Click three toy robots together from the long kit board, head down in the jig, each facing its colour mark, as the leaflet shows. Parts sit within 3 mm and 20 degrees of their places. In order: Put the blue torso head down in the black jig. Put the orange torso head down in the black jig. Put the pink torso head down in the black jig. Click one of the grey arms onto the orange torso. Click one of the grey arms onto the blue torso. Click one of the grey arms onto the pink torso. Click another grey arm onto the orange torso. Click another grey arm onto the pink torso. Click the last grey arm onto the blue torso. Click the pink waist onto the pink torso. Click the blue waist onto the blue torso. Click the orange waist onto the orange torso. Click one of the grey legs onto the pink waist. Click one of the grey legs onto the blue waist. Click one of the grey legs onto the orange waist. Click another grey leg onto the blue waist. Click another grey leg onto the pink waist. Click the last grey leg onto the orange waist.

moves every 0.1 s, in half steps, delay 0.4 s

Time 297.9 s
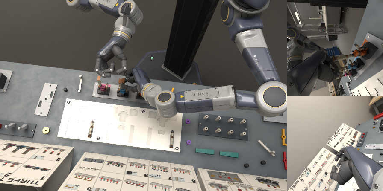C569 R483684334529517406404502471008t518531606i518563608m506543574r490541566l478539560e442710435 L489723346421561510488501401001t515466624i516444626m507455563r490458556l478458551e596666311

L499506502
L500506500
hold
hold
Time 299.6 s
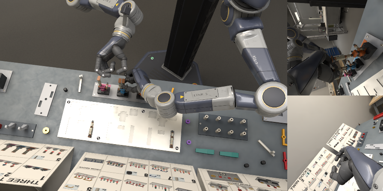C569 R483684334529517406404502471008t518531606i518563608m506543574r490541566l478539560e442710435 L489724347421561510488501401001t516465624i516444626m507455563r490457556l478458551e596667311

R477548473530510504500e494480463 L500502500t500502500i500497500
R475552470532510505500e498480458 Lt500503500i500496500
R475552470532510503500e499482458 Lt500507500i499491499m500500502r500501502l500501501
R475550472534510504500e504482457 L503498503t500505500i499493499m500503504r500503503l500502504
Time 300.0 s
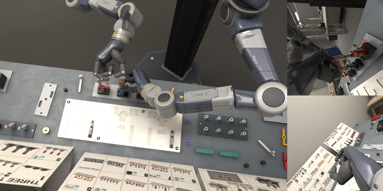C569 R481689332526526407404504474008t518531606i518563608m506543574r490541566l478539560e442709433 L489725347421561510488501401002t516467624i516443626m507455563r490457556l478458551e596667311

R477550473534510505500e506480456 L506494502t499502500m500500505r500502506l500501503
R477550473532510505500e506480456 L510488501m500500504r500501504l501501505
R476548474532510503500e508480457 L516480501m500499507r500500503
R476546476532510503500e513480456 L523470500r500500502l501501504
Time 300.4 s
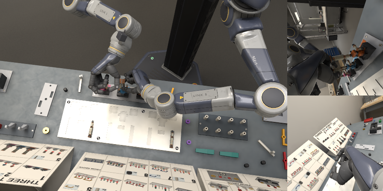C569 R475702325518549415402506482008t518531606i518563608m506543574r490541566l478539560e441705424 L489725346421561510488501401010t516471624i516437626m507455564r490458557l478459552e596668311

R477544477532510505500e515480456 L527466499m499500505r500500502
R477546477534510504500e517480455 L518478501r500500502l500500502
R476546476534510504500e520480454 L506492502r500500502
R475546478532510503500e521478454 Lm500500501r500500502l500500501
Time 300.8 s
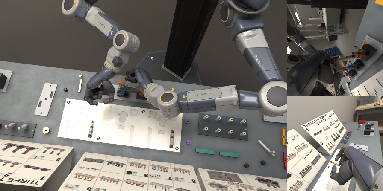C569 R469714319511569429401507492008t518531606i518563608m506543574r490541566l478539560e442701415 L492722346421561510488501401012t515472624i515434625m507456571r490460562l479460557e599666311

R474546480532510503500 Lr500500502
R476546483532510503500
R477546485530510502500 L503494503
R482538489526508503500 L513474498501498502500
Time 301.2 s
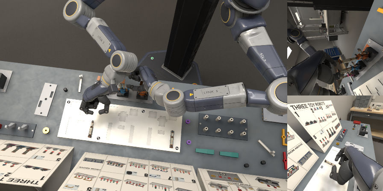C569 R463725314504585448400505500008t518531606i518563608m506543574r490541566l478539560e446697405 L495718346421561510488501401012t515472624i515434625m506456574r490460564l479461559e603663312

R488528492520506502500 L523450492505496505500
R490518497512504501500 L532426484505492510500
R494510500506502502500 L535410479508488515500
R498504501504502501500 L533404472512484518500
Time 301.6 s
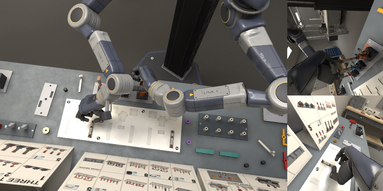C569 R458736311499595470400502509008t518531606i518563608m506543574r490541566l478539560e452693396 L495717346421561510488501401012t515472624i515434625m506456574r490460566l479461560e603663312

R499502502 L526408466513482520500
R498500501500500500500 L510418459514480523500e541514524
L491430458516478525500e519524514
Re499494498 L472432461515478527500e505536504
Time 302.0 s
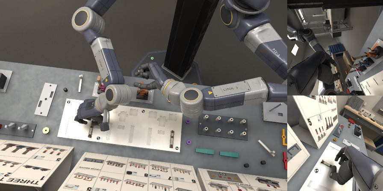C569 R456740310498598479401500512008t518531606i518563608m506543574r490541566l478539560e457691391 L502700341416553507496506400012t515472624i515434625m506456574r490460566l479461560e615659317

L460430466515478527500
L451426476517478528500
L445424482517478528500
L438424482515478527500
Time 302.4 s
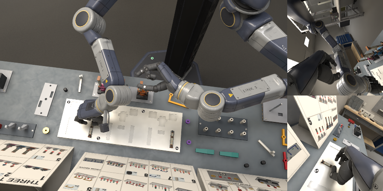C569 R456740310498598479401500512008t518531606i518563608m506543574r490541566l478539560e457692391 L503682331407538498509517402012t515472624i515434625m506456574r490460566l479461560e625661322

L436430484516478525500
L446440487514482523500
L461452491512486518500
L480472498505492510500
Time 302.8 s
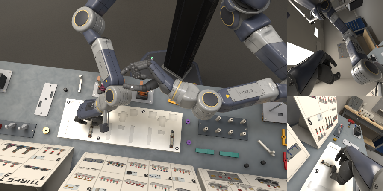C569 R456740310498598479401500512008t518531606i518563608m506543574r490541566l478539560e457691391 L491665325403519486520533408012t515472624i515434625m506456574r490460566l479461560e621669320

hold
L501498504499500502500
hold
R501500502
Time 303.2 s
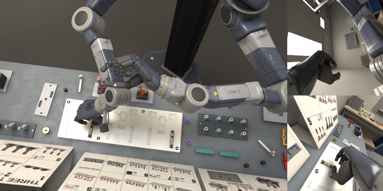C569 R456740310498598479401500512008t518531606i518563608m506543574r490541566l478539560e457691391 L481653321403508475525545414012t515472624i515434625m506456574r490460566l479461560e611675317

R501504502502500501500
R501510502504500499500
R501520502
R501530502
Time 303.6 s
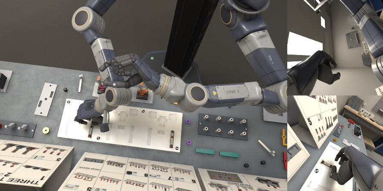C569 R456740310498598479401500512008t518531606i518563608m506543574r490541566l478539560e457691391 L481652321403506475525545414012t515472624i515434625m506456574r490460566l479461560e611676316

R499526504
R499518504
R499510502
R499504502
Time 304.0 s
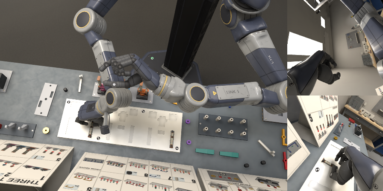C569 R456744310498598481401500512008t518531606i518563608m506543574r490541566l478539560e458691390 L481652321403506475525545414012t515472624i515434625m506456574r490460566l479461560e611676316

hold
hold
Rt500505500i500494499
hold
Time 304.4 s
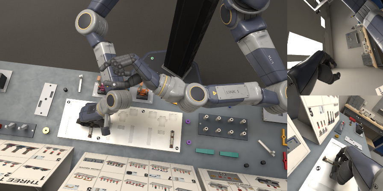C569 R456747310498598481401500512008t518531606i518563608m506543574r490541566l478539560e459693390 L480652321403506475525545414012t515472624i515434625m506456574r490460566l479461560e611676316

hold
Ri501495500
Ri501495500
Rt500501500i500498500
Rt500499499i500500499m500500499l500500499
Rt500502498i500498498m500500497r500500498l501501498
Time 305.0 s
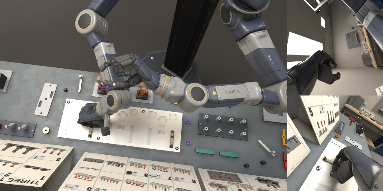C569 R456748310498598481401500512001t518535606i518558608m507543574r490541566l478539560e460693390 L480652321403506475525545414012t515472624i515434625m506456574r490460566l479461560e611676316

Rt501503497i501496497r500500497l501500497
Rm500500497l501501497
Rt500504499m500500497r500500497
R501496504t500502500i500498500m500500497r500500497l500500498
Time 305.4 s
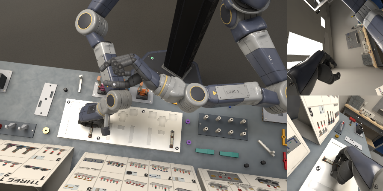C569 R456747310498598481401500512000t518535607i519556608m507543574r490541566l478539560e459693390 L481652321403506475525545414012t515472624i515434625m506456574r490460566l479461560e611676316

R501490504m500500497l500500498
R499484504m500500497r500501498l500500498
R499478502i500497499
R499474502
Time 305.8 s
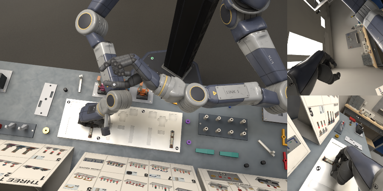C569 R456748310498598481401500512000t518535605i519555607m507544571r490541562l479540556e460693390 L480652321403506475525545414012t515472624i515434625m506456574r490460566l479461560e611676316

R499476502
R499482504
R499486504
R499490502
